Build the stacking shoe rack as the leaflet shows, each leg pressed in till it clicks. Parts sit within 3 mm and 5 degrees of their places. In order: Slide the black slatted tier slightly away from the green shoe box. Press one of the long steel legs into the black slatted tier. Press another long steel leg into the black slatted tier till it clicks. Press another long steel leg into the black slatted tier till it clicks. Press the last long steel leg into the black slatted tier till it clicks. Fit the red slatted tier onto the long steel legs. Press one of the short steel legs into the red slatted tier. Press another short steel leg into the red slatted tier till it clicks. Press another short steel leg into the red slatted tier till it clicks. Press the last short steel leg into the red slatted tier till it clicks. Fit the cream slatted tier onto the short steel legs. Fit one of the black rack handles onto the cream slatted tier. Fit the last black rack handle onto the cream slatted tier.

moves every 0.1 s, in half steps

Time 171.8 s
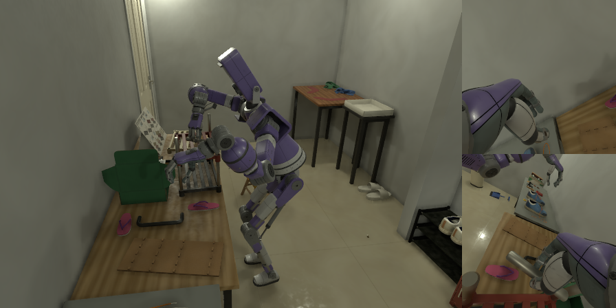C526 R454654607500600500475500403014t515531625i521561625m504560625r487559621e449614705 L450637477467594493592534520030t515476624i521431625m504430625r487430621e528653513

B496460490
B496461490
B496463490
B496465491
B496466492
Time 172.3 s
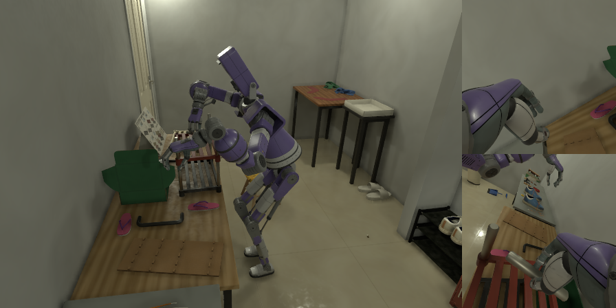C526 R451654631500600500472500404014t515531625i522560625m504560625r487559621e449614729 L442637500467594494593534517030t515476624i521431625m504430625r487430621e522653534

B496468492
B496469492
B496471492
B497473493
B497475494
